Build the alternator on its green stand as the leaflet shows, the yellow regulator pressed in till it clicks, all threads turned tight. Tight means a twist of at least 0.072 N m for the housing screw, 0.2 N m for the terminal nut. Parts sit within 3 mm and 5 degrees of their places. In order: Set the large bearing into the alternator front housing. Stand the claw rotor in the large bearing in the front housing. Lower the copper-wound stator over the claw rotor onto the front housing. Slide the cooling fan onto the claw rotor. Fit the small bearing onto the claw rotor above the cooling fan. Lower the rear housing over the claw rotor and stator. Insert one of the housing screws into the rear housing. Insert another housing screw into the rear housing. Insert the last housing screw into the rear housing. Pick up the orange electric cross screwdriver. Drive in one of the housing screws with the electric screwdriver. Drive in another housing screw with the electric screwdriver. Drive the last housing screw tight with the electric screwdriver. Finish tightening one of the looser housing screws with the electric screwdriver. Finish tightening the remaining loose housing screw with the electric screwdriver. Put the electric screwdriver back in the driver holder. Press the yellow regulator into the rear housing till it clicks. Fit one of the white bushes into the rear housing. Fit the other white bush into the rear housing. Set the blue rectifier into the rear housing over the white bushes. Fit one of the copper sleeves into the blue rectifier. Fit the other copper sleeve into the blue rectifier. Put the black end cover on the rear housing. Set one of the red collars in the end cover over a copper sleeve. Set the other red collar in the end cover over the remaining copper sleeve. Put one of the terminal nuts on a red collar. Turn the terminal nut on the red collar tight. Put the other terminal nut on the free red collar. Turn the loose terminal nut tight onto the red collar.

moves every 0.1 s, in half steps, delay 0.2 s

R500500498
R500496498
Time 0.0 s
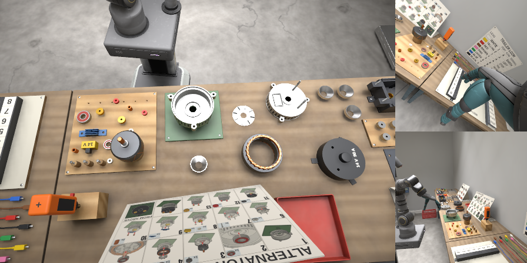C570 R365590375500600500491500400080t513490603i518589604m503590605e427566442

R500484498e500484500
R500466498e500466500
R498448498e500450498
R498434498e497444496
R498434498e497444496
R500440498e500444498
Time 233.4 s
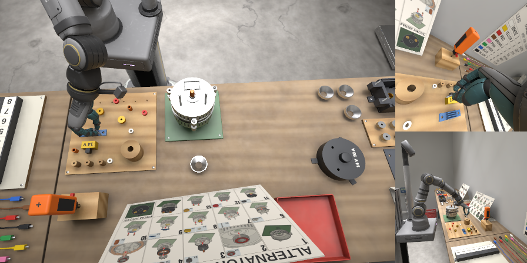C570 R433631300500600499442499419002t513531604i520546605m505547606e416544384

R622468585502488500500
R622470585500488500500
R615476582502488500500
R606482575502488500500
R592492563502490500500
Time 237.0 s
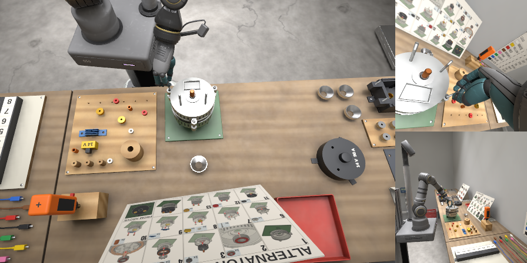C570 R479626334501600502456502410002t513531604i520546605m505547606e424544388

R498510498
R498516498
R498522498
R498528500
R498526500e504508477
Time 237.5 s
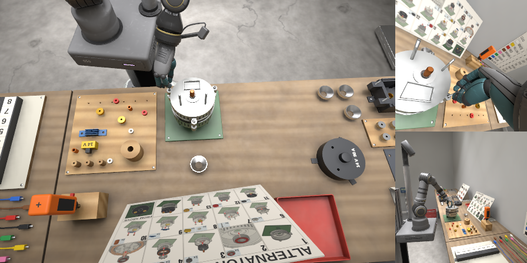C570 R479629334501600501456501410002t513531604i520546605m505547606e424545387

R498518500e503506481
hold
R498502498
hold
hold
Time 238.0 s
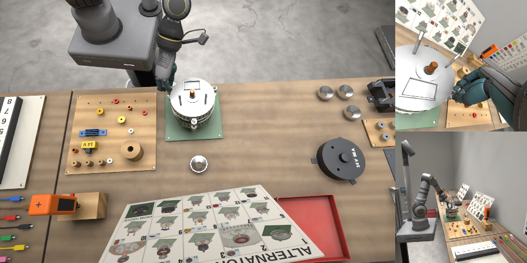C570 R479633334501600501456501410002t513531604i520546605m505547606e425546383

Rt500501500
Rt500501500m500499500
Rt500499500i500501500m500501500
Rt500498500i500502500m500502500
Rt500497500i500503500m500503500
Rt500497500i500504500m500504500
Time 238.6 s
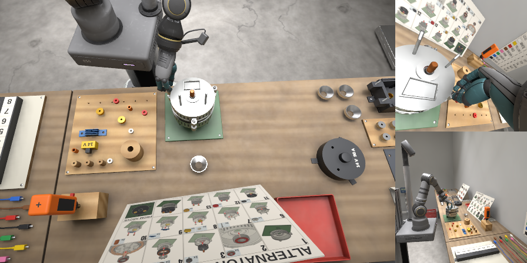C570 R479633334501600501456501410003t513530605i520546605m505547606e425546383

Rt500495500i500508500m500507500
Ri500509501
hold
Ri500502500m500501500
R498492498t500499500i500499500
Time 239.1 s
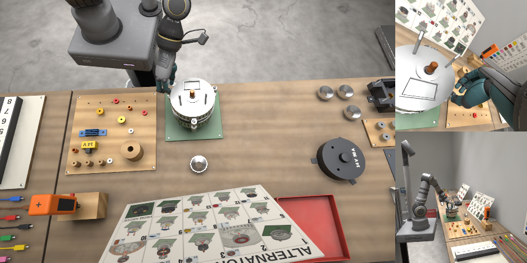C570 R479633334501600501456501410015t513526605i520553605m505554606e425546383

R498482498
R498476498
hold
hold
hold
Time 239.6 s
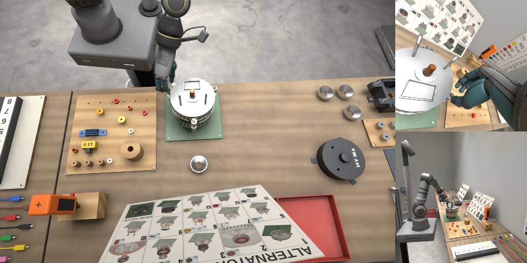C570 R479631334501600501456501410018t513524605i520555605m505555606e425545384

hold
Rt500499500i500501500
Rt500492502i500510502m500506501
Rt500480502i499522502m500517502
Rt500471500i498528500m499528501
Rt500472497i497525497m498529499
hold
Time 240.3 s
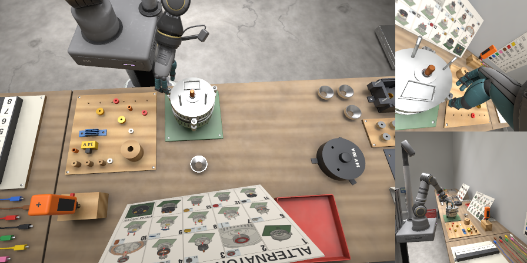C570 R479630334501600501456501410041t513513607i520569608m505564607e424545385

Ri499507498
Rm500504499
hold
R492492491t500505501i500494501m500495500
R482484477498496500500t500511501i500488501m500489500
R464474453498492500500t500508501i500488501m500489500
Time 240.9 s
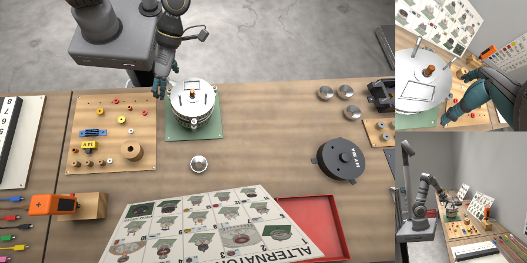C570 R479630334501600501456501410080t512489603i518589604m503589605e424545385

R448466432500488500500t500506501i500496500m500495500
R434462412500486500500t500505500i500498500m500495500
R424458399500482500500t500502500i500500499m500500499
R418458390498480500500i500499500m500501500
R416456387498480500500t500502500i500499500m500498500
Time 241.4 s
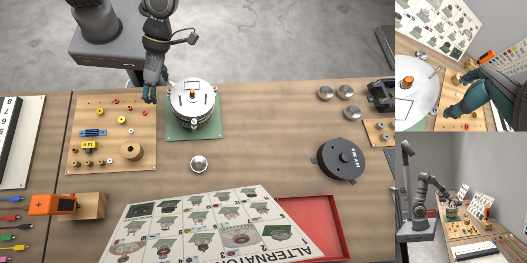C570 R473626326500600501460501408067t513499605i518577606m503579606e421544389

R415458385498480500500t500502500m500498500
R415458385500480500500t500501500m500498500
R415460383500480500500t500501500i500499500
R413460383498480500500t500501500i500499500
R413462385498480500500m500499500
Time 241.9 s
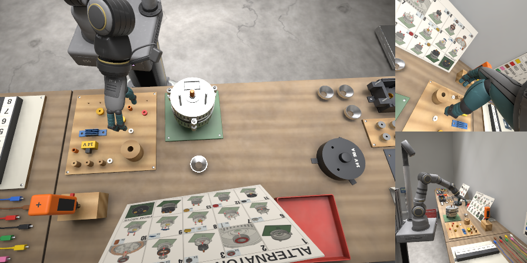C570 R457617303500600500473500404061t513502605i518576605m503576605e417543387

R413464385498478500500t500501500
R413466385498478500500t500500499
R415466383498478500500t500499500
R416470387498480500500t500499500
R421476392498482500500
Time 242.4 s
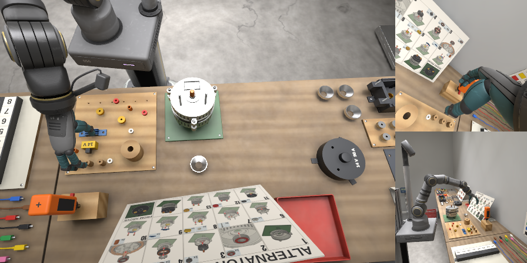C570 R439609279500600501487501401059t513503605i518575605m503576605e411548375

R429486405498484500500
R439494417498486500500
R453508439498490500500
R471522460498494500500
R487526482498496500500
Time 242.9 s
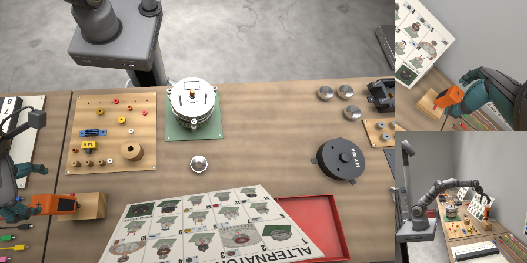C570 R422604254500600500502500400060t513502605i518575605m503576605e404560357

hold
R498506498
R498500500500500500500
hold
hold
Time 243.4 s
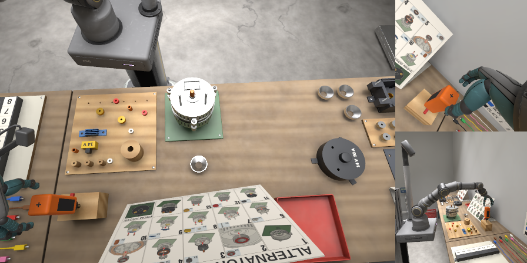C570 R418608249500600499506499400060t513502605i518575605m503576605e403565353

R500514502500502500500e492504499
R500532502500504500500e492502499
R500556502
R498568500502504500500
R500572500
R498568500
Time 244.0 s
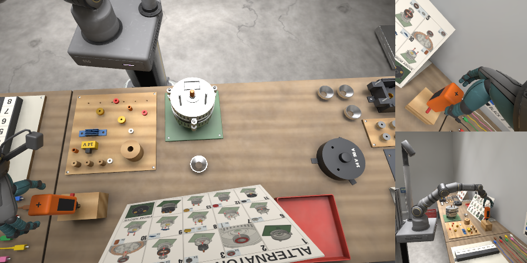C570 R418614249500600500504500400060t513502605i518575605m503576605e402566353

R500554500
R498540502
R498522500
hold
hold
